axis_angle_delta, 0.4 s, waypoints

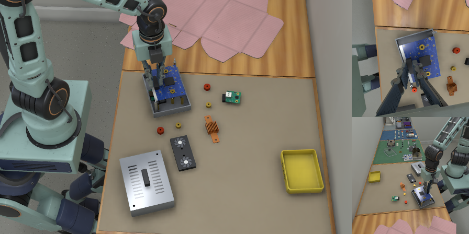R 296 164 84, 0 0 -100, 95 31 0, 13. Base. Camera 417 -712 1176, -4 56 -82, 100 6 -1

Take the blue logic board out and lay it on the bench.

position: 3.3 -1.7 3.2; rotation: -0.43 0.90 0.02 0.1; gripper: 0.0
base: 0.0 0.0 0.0
